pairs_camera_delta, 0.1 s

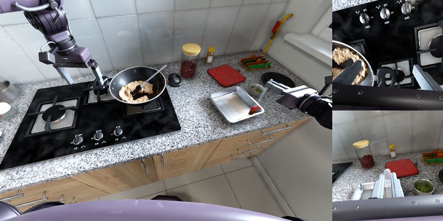R 425 -105 546, -35 -58 73, 94 -22 27, 12. L -305 -111 507, 0 62 78, -100 -4 3, 110. Base. Camera 542, 0 -62 -79

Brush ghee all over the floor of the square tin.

R: position x=-45 y=+17 z=-10 rotation rx=-0.7 ry=-0.3 rz=+0.2 grip=-12 | L: position x=-1 y=+0 z=-1 rotation rx=+0.0 ry=+0.0 rz=+0.0 | base forward=+0 left=+0 turn_left=+0.0
